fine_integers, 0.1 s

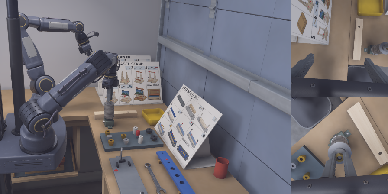R 414 157 163, 0 0 -100, 50 87 0, 16. L 342 374 314, 42 1 -91, 3 -100 0, 110. Base. Camera 181 -1379 747, 26 90 -34, 97 -25 7
41422,15693,16285,8136,30313,58,1600,34156,37361,31384,-30641,-497,-6799,11000,0,0,0

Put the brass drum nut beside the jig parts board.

41368,15640,16444,8115,30357,30,0,34144,37360,31386,-30641,-498,-6797,11000,1,19,4
